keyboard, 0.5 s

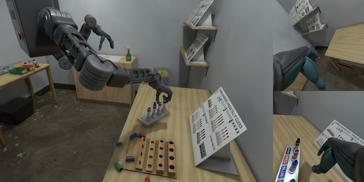R 173 484 836, -2 99 10, 98 0 20, 25, tips 15 18 125, 15 72 126, 6 43 74, -10 40 66. L -230 248 1249, 0 100 0, -76 0 -65, 96, tips 15 12 123, 21 -106 124, 4 -106 125, -13 -107 122. Camera 669, 1 44 90, 100 -2 0

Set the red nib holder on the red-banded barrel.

R> a29 f22 s95 i5 e7 j1 x25 thumb 2 21 -5 index 3 -20 -6 middle 0 0 -2 ring 0 1 -2
